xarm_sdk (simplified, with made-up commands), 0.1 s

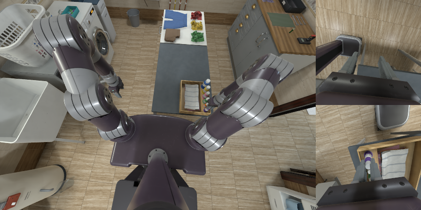R 314 -370 941, -1 0 -100, 0 100 0, 16. L 325 302 1052, 0 0 -100, 100 -1 0, 60. Base. Camera -2 5 1712, 36 3 -93, 9 -100 0
right.set_servo_cartesian([314.2, -369.7, 941.0, 179.7, -0.3, 180.0])
right.set_gripper_position(142)
left.set_servo_cartesian([325.3, 301.6, 1051.9, 179.9, -0.3, 89.6])
left.set_gripper_position(547)
base.move(0.0, 0.0, 0.0)

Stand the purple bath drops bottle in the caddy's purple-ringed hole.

right.set_servo_cartesian([314.3, -370.1, 934.1, 179.8, -0.2, 180.0])
right.set_gripper_position(117)
left.set_servo_cartesian([325.5, 301.5, 1051.8, 179.9, -0.2, 89.6])
base.move(0.0, 0.2, 0.0)
